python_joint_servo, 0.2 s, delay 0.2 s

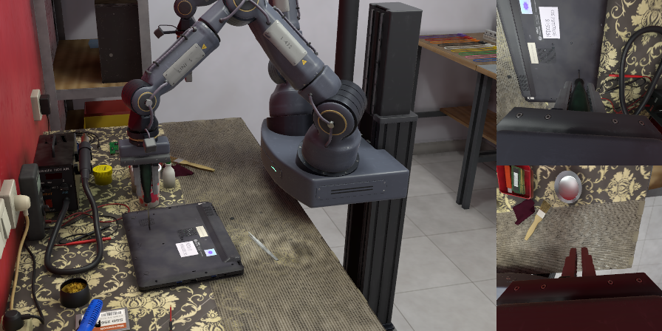R joints 0 3 -23 111 -20 60 -13, 342 -378 233, 0 0 -100, 0 -100 0, 8. L joints -36 54 -53 88 25 54 73, 525 194 132, 0 0 -100, 100 1 0, 26. Torso joints 498. Base. Camera 588 1452 747, -22 -89 -41, -97 23 1
right.servo_j([-0.005, 0.052, -0.397, 1.943, -0.349, 1.040, -0.234])
right.gripper.move(0.008)
left.servo_j([-0.626, 0.943, -0.927, 1.541, 0.443, 0.941, 1.275])
left.gripper.move(0.026)
torso.move(0.498)
base.move(0.000, 0.000, 0.000)

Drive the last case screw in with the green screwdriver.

right.servo_j([-0.004, 0.051, -0.397, 1.944, -0.349, 1.040, -0.234])
right.gripper.move(0.009)
left.servo_j([-0.654, 0.953, -0.931, 1.495, 0.438, 0.988, 1.321])
left.gripper.move(0.000)
